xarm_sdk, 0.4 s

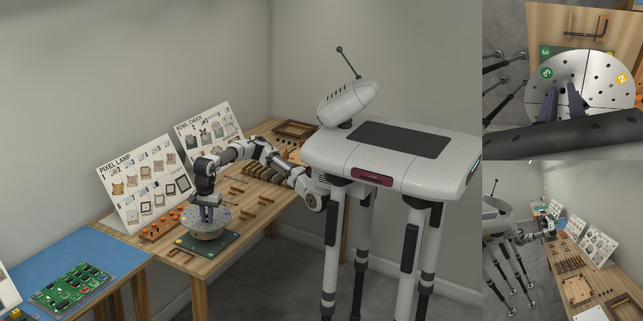R 579 271 986, 0 0 -100, 96 29 0, 17. Base. Camera -488 1559 2063, 51 -73 -45, -82 -57 -2
arm.set_servo_cartesian([579.2, 271.5, 985.7, -180.0, -0.2, 107.0])
arm.set_gripper_position(134)
base.move(0.0, 0.0, 0.0)

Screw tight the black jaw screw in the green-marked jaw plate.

arm.set_servo_cartesian([579.8, 270.9, 985.7, -180.1, -0.2, 164.1])
